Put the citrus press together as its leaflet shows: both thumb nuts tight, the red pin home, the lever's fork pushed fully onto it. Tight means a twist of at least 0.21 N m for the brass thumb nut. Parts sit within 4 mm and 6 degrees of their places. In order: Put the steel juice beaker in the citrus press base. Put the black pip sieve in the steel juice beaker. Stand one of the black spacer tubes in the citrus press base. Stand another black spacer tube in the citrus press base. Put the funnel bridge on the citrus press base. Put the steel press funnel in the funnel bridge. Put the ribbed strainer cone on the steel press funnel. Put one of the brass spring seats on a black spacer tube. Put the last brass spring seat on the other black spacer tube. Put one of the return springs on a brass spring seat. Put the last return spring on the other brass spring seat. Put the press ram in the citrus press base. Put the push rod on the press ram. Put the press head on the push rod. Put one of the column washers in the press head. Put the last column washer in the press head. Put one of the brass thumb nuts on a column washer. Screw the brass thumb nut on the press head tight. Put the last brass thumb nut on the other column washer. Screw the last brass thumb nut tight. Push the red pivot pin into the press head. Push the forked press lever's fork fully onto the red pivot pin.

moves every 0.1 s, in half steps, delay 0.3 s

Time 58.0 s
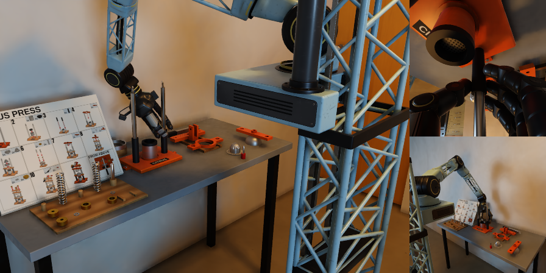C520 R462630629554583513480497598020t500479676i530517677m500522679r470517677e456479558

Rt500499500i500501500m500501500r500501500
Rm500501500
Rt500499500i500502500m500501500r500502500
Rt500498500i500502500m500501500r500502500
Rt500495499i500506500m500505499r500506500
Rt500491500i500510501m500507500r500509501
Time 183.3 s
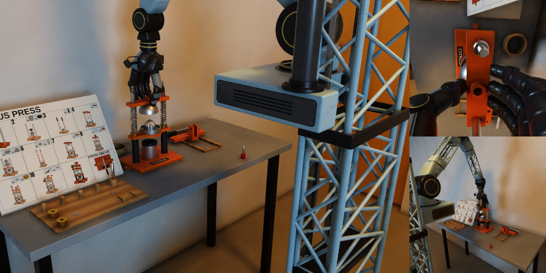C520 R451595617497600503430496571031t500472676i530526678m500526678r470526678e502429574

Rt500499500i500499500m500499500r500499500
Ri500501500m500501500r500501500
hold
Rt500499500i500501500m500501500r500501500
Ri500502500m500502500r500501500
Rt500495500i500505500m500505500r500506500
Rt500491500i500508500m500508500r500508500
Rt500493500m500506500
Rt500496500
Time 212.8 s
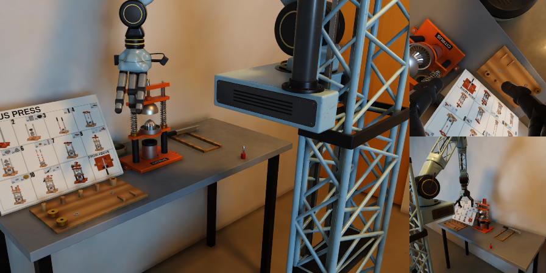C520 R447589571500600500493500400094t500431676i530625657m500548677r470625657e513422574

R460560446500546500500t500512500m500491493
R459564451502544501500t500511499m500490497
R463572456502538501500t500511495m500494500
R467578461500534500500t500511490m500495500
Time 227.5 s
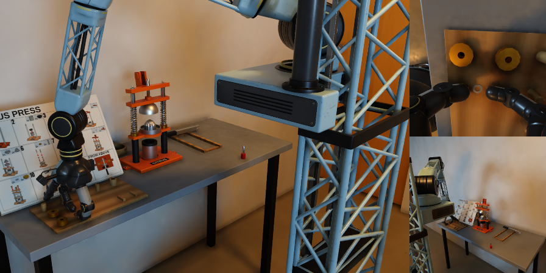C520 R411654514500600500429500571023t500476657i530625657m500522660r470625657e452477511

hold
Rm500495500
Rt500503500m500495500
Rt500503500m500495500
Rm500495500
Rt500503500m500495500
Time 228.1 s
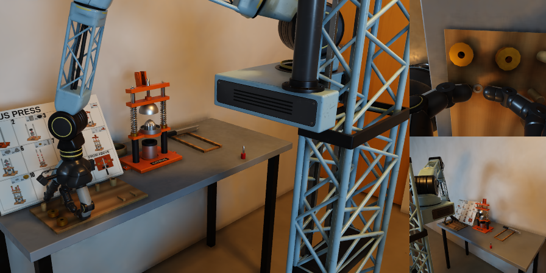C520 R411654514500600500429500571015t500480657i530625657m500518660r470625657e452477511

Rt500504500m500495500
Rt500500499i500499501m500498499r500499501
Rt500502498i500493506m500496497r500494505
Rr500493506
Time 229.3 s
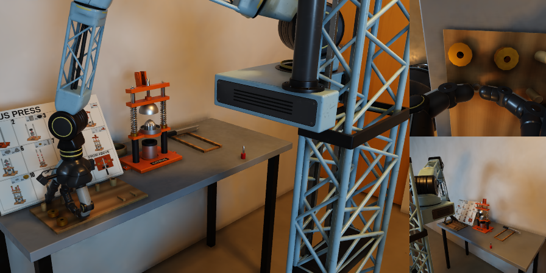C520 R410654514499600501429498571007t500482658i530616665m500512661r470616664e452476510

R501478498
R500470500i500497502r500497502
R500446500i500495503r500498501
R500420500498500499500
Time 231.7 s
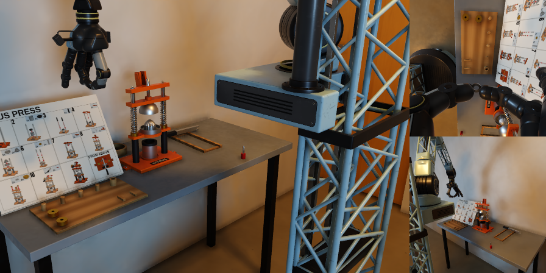C520 R423567541500600500429500571007t500482659i530600674m500512660r470604672e503415522

R546498600
R546500600
R545500602
R545500602
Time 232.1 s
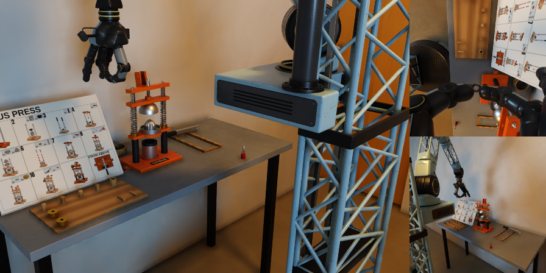C520 R433567563500600500429500571007t500482659i530600674m500512660r470604672e507413532

R545500602
R545500602
R545500602
R545500602
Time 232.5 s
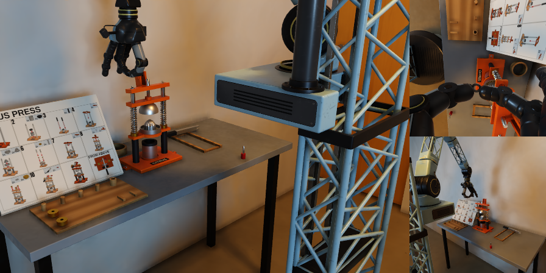C520 R443567584500600499429500571007t500482659i530600674m500512660r470604672e510413541

R545500602503500500500
R545502602e503510540
R546506600e500514544
R542514595e498516548
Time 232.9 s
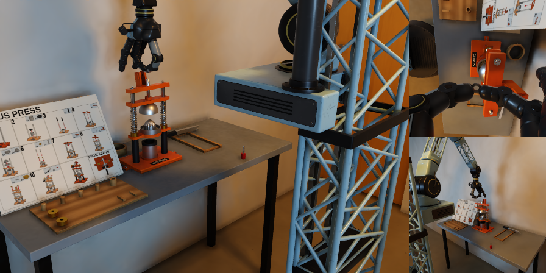C520 R453567606500600499429500571007t500482659i530600674m500512660r470604672e512414551

R531532567e488520543
R515542533
R504532508
hold
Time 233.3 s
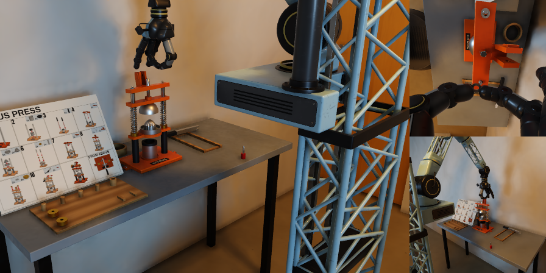C520 R462569627500600500429500571007t500482659i530600674m500512660r470605672e513417561

hold
hold
R499514502
R499526504
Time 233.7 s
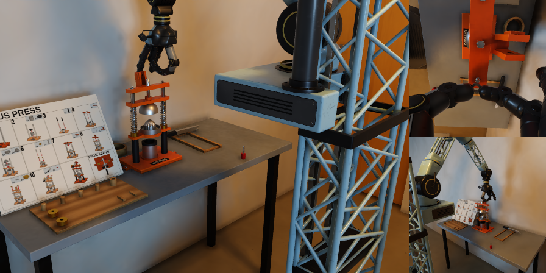C520 R463574629500600500429500571007t500482659i530600674m500512660r470604672e510420566

R499524504
R499516502
R501512498
R501512498
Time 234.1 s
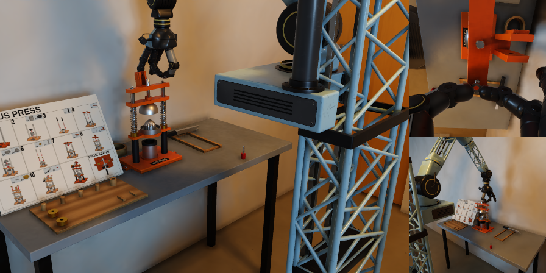C520 R463578630500600500429500571007t500482659i530600674m500512660r470604672e509421567

R502512501
R502512501t500504497m500496498
R500508500
hold
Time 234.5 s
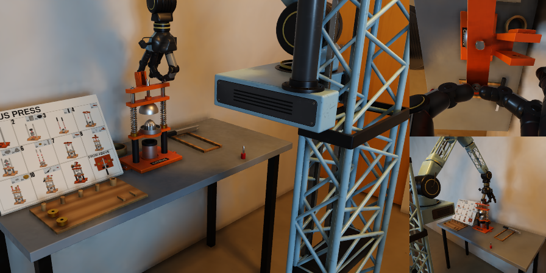C520 R463581630500600500429500570007t500482659i530600674m500512660r470604672e507423569

hold
hold
Rt500502499m500497499
Rt500500501m500499500
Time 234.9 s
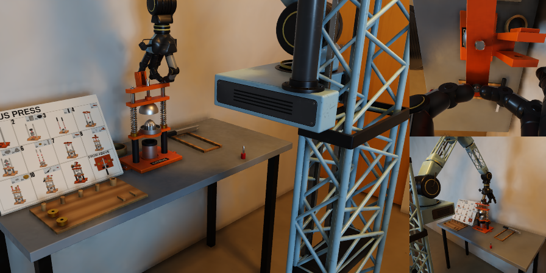C520 R463582630500600500429500571007t500483658i530600674m500513661r470604672e507423570

Rt500499500m500501500
hold
Rt500498500m500502500
Rt500497500m500502500
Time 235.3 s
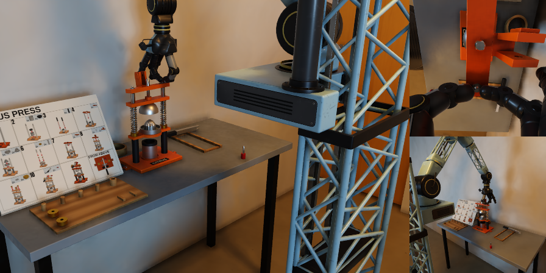C520 R463582630500600500429500571007t500483658i530600674m500513661r470604672e507423570

Rt500494500i500502499m500506500r500501499
Rt500492500i500513493m500508499r500510493
Rt500494500i500516490m500506499r500513491
Rt500498500i500515490r500515490
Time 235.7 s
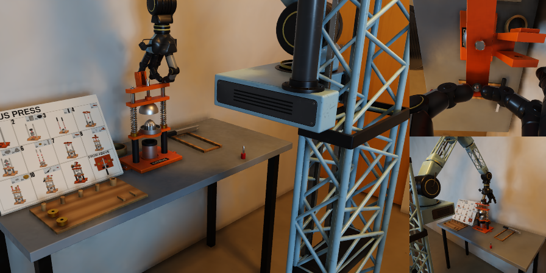C520 R463582630500600500429500571011t500481658i530600674m500515661r470604672e507423570

Rt500501500r500511491
Ri500507494r500507494
Rr500504496
Ri500505496r500503497
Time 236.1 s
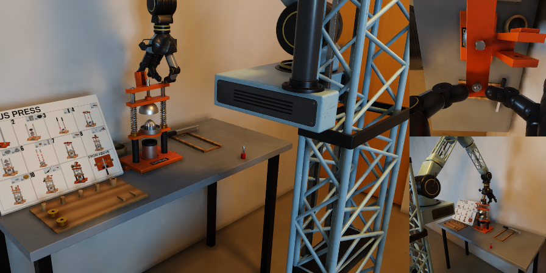C520 R463582630500600500429500571024t500475658i530615665m500521660r470619662e507423570

Ri500509492r500503497
hold
Ri500505496r500506495
R500486500t500496500m500504500
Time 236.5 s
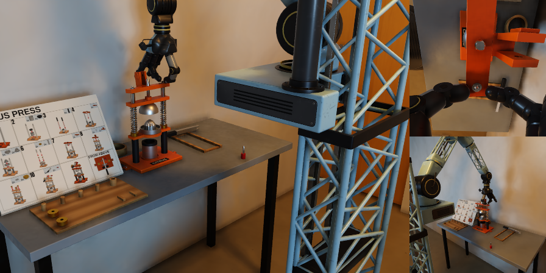C520 R463582630500600500429500571022t500476658i530618663m500522660r470619662e507423570

R500462500t500493500m500507500r500505496
R499436494t500493500m500507500r500503497
R497418488500498500500t500495500
R485424467500494500500
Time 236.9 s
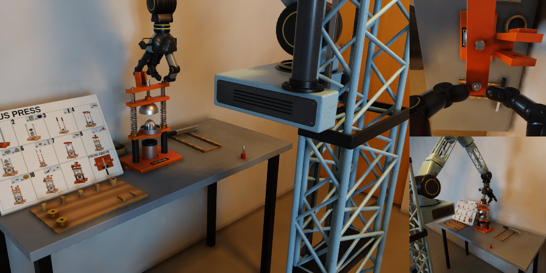C520 R463580630500600500429500571026t500475658i530624657m500523660r470623659e507423569

R469450433500490500500
R460474409498486499500
R456484401498484499500
R457488402498484499500
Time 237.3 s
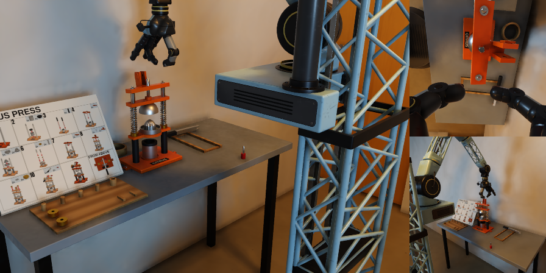C520 R461564625499600501427499569037t500469657i530625657m500529660r470624657e514416561

R458494401500486500500
R457496399500486500500
R457498400498484499500
R457500402498484499500
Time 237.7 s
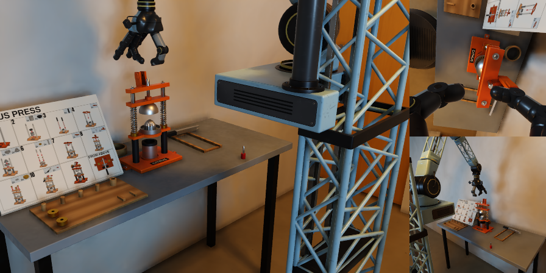C520 R451561604500600500420500560037t500469658i530625657m500529660r470624657e516412551

R456500401499486502500
R457498399499486502500
R458498401500484500500e487502461
R457500402500484500500
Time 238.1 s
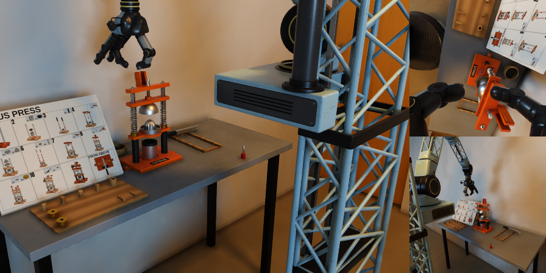C520 R442561582500600500414500550037t500469658i530625657m500529660r470624657e515411543

R456500401498484499500
R457500402497486500500
R458500401499484502500
R458502401500484500500
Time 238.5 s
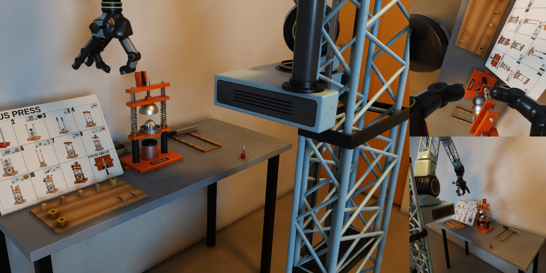C520 R432561561500600501408500540037t500469658i530625657m500529660r470624657e513411535

R457504399500484500500
R454512403499486502500
R459520403499486502500
R459528406499486502500
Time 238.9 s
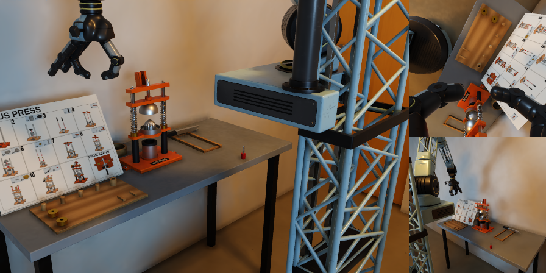C520 R423561539500600501404500529037t500469658i530625657m500529660r470624657e508413528

R460538409499486502500
R463552414500486500500
R466566424500488500500
R473580436499490502500e441548465
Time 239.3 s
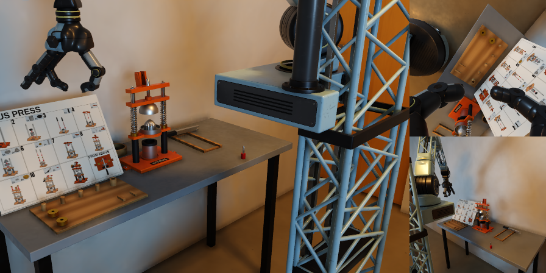C520 R413566519500600501402500519037t500469658i530625657m500529660r470625657e500417522

R479590450499492502500e441552469
R485598467499496502500e442556478
R491604481499498502500e443560483
R496606492
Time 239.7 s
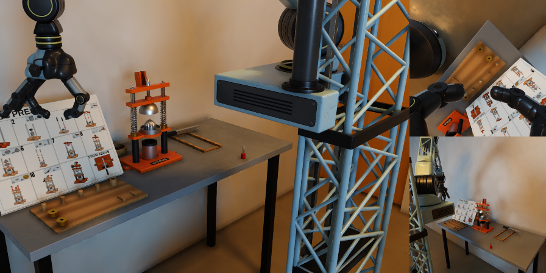C520 R407581503501600501401500510038t500469658i530625657m500529660r470625657e488427514

R498606499
R500608500
R500608503
R500608503
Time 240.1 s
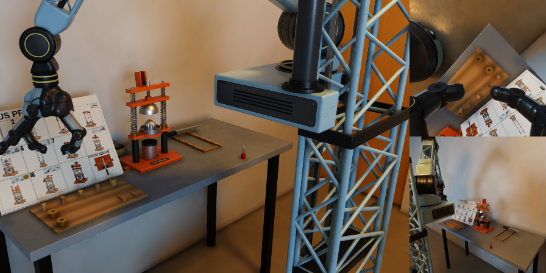C520 R405604499501600501400501508038t500469658i530625657m500529660r470625657e475440510

R500606503
R502596501
R502578501
R500550503
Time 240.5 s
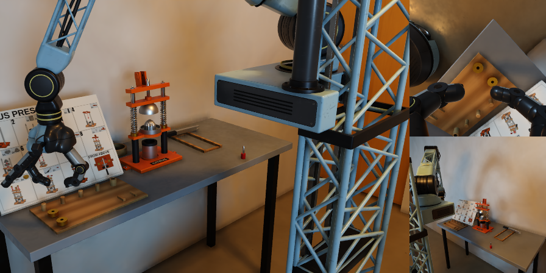C520 R405627499501600500400501508038t500469658i530625657m500529660r470625657e464455508

R500520503
R500502500
hold
hold
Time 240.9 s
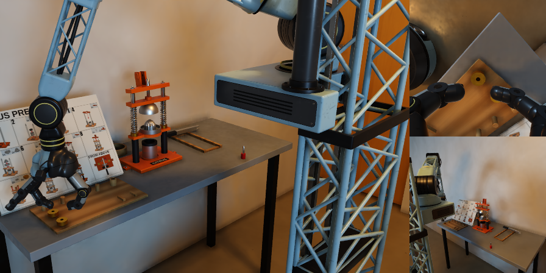C520 R405642499501600500400500509038t500469658i530625657m500529660r470625657e456468507

R500522503
R500544503
R500550503
R500540500
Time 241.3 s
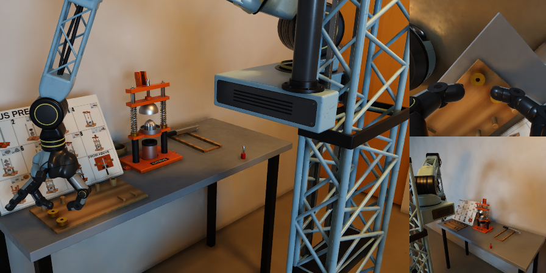C520 R405642499500600500400500509038t500469658i530625657m500529660r470625657e456469507

R503530500
R500520500
R500510500
hold
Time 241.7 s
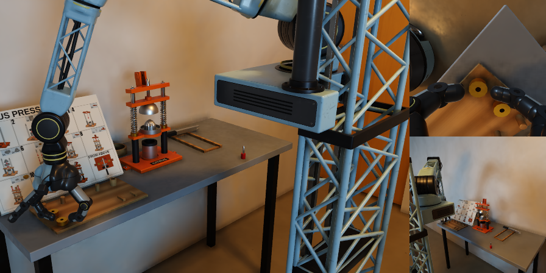C520 R405652500500600500400500509038t500469658i530625657m500529660r470625657e453476507

hold
hold
Rt500503500m500498500
Rt500507500m500495500
Rt500510500m500491500
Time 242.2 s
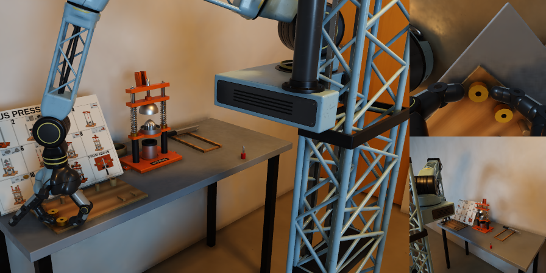C520 R405654499500600500400500509038t500469658i530625657m500529660r470625657e452479507

Rt500506500m500493500
Rt500500499i500498502m500498499r500498502
Rt500500499i500494505m500496497r500493506
Ri500493506
Rt500503499i500493506m500495498r500492506
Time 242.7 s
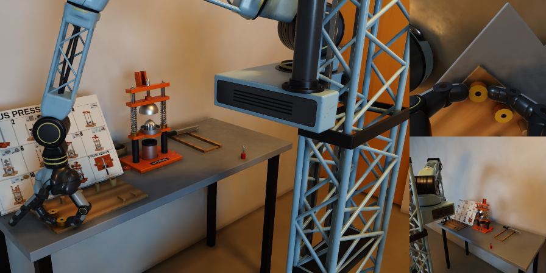C520 R405654499500600500400500509025t500475658i530625657m500523661r470625657e452479507

Ri500492506r500492506
Rt500504499i500492506r500492506
Ri500492506m500495499r500492505
R500498500i500492505r500492505
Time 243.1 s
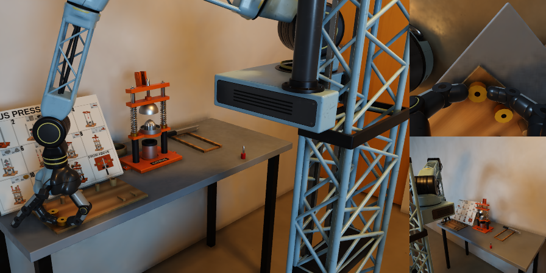C520 R405654499500600500400500509025t500474658i530618662m500522659r470618663e452479507

R500486500r500492505
R500472500i500497502m500494498r500492505
R502456501t500504498i500496502r500492504
R502442501
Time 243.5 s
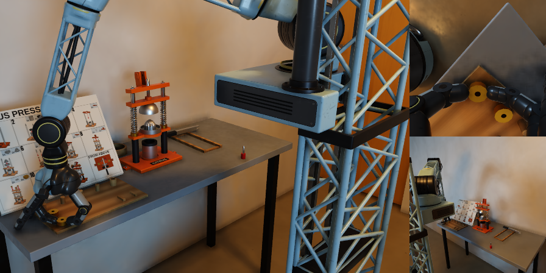C520 R405654499500600500400500509024t500475658i530609669m500522660r470608669e452479507

R502418504
R505400511500498500500i500497501r500496502
R513400534500494500500i500496502
R519412558501490498500
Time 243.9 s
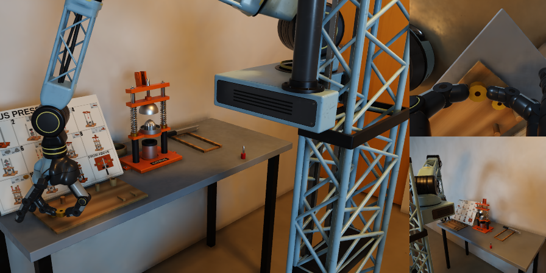C520 R405645500500600500400500509024t500475657i530603673m500522660r470598675e455471507

R524424576500486497500i500496502
R526432583500484497500
R529440590501484498500
R529444593500484500500
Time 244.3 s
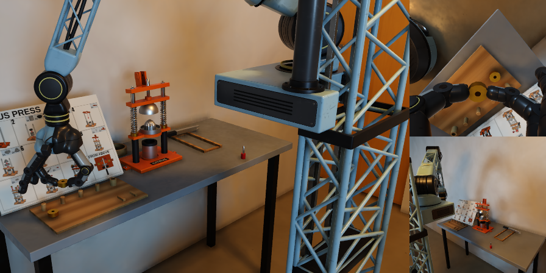C520 R407625506499600500400499505024t500476657i530599675m500522660r470595676e464454513

R531446594500484500500i500498500
R531448597500484497500
R530452596500482497500
R531454597501482498500
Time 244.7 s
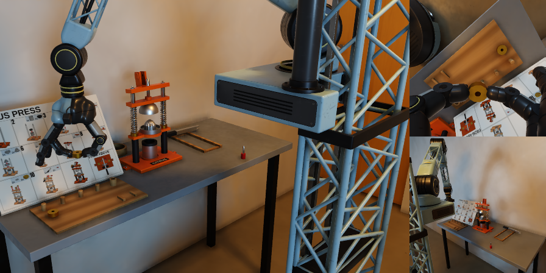C520 R413611525499600500400499492024t500476657i530596676m500522660r470595677e473442528

R530454598500484500500
R531454597501484498500
R531454597501484498500
R530454596500484500500
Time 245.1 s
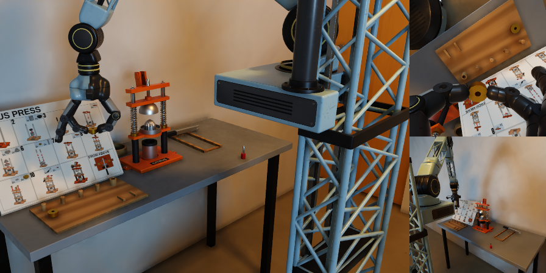C520 R420601545499600500402499479024t500476657i530594676m500522660r470594677e483433543

R531454597500484500500
R530454598501482498500
R531454597501482498500
R530454596500484500500
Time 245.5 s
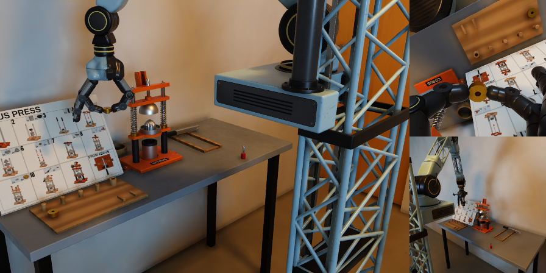C520 R426591566499600500406499467024t500476657i530594676m500522660r470594677e494427556

R531454597500484500500
R531454594501484498500
R525462578501486498500
R518472560500490500500
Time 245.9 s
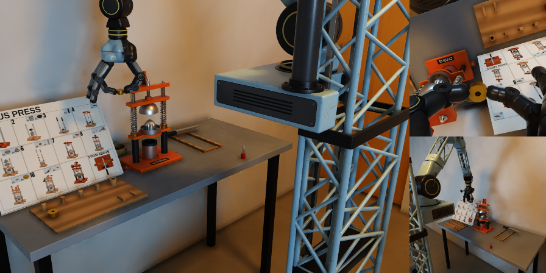C520 R433581587499600500411499455024t500476657i530594676m500522660r470594677e506423566

R510486534
hold
hold
R500498497501500498500
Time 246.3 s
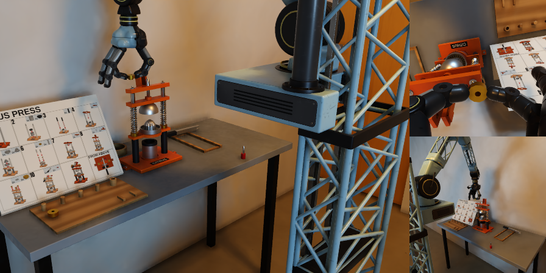C520 R439573604499600500416500446024t500476657i530594676m500522660r470594677e515420573

hold
hold
R500518500
R500536500e478514506
